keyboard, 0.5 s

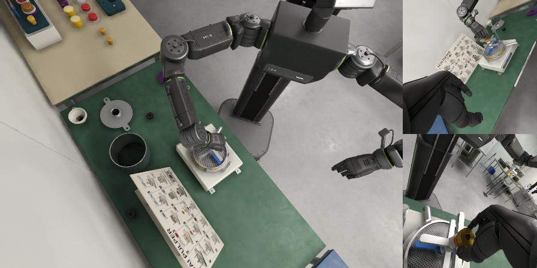R 114 863 290, 0 100 0, 98 0 20, 23, tips 13 15 104, 13 64 105, 6 36 62, -8 34 55, -18 32 50. L 538 742 175, 0 100 0, 97 0 22, 22, tips 12 -15 104, 12 -63 105, 5 -36 62, -8 -34 55, -18 -33 50. Base. Camera 1844, 7 93 36, 100 -7 0

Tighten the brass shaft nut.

R> w1 e12 x6 thumb 0 1 0 index 0 -8 0
